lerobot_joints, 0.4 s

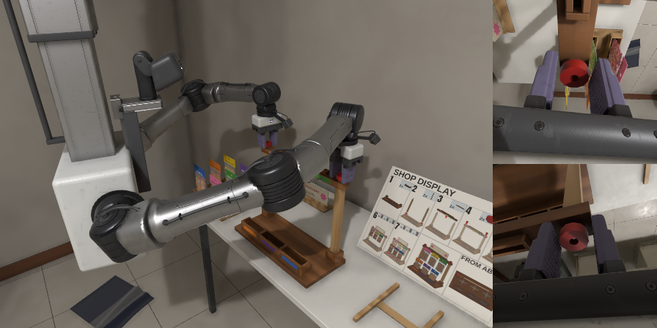R joints 112 25 -102 63 -71 97 25, 644 -192 327, 0 0 -100, 21 -98 0, 35. L joints 113 29 -96 89 110 -96 -21, 545 124 327, 0 0 -100, -99 -16 0, 35. Torso joints 188. Camera 120 -941 801, 27 86 -44, 94 -32 -4
{"right_j1.pos": 112.1, "right_j2.pos": 24.7, "right_j3.pos": -102.4, "right_j4.pos": 62.8, "right_j5.pos": -70.9, "right_j6.pos": 96.8, "right_j7.pos": 24.8, "right_grip.pos": 38, "left_j1.pos": 112.8, "left_j2.pos": 29.0, "left_j3.pos": -95.7, "left_j4.pos": 88.8, "left_j5.pos": 109.7, "left_j6.pos": -95.6, "left_j7.pos": -20.8, "left_grip.pos": 38, "t1.pos": 188.0}

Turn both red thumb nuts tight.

{"right_j1.pos": 110.1, "right_j2.pos": 25.0, "right_j3.pos": -98.3, "right_j4.pos": 63.0, "right_j5.pos": -74.0, "right_j6.pos": 98.6, "right_j7.pos": -26.5, "right_grip.pos": 38, "left_j1.pos": 116.3, "left_j2.pos": 28.6, "left_j3.pos": -101.0, "left_j4.pos": 88.7, "left_j5.pos": 112.8, "left_j6.pos": -92.1, "left_j7.pos": 28.9, "left_grip.pos": 38, "t1.pos": 188.5}
